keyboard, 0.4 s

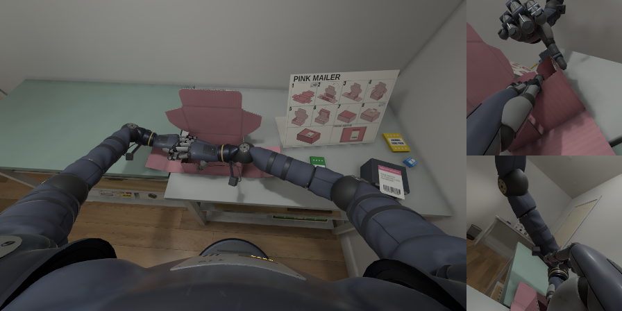R -173 549 315, -70 71 5, -71 -70 5, 96, tips 15 -12 122, 21 104 125, 4 106 126, -13 107 122, -28 103 103. L -210 645 397, 47 88 -9, -88 47 3, 27, tips 54 -104 74, 26 -141 101, 4 -153 102, -17 -145 97, -39 -124 84. Base. Head 4 58. Camera 1457, 0 85 53, 100 0 0

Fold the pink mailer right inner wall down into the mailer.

L> z8 thumb 1 0 -1 little -1 0 -1
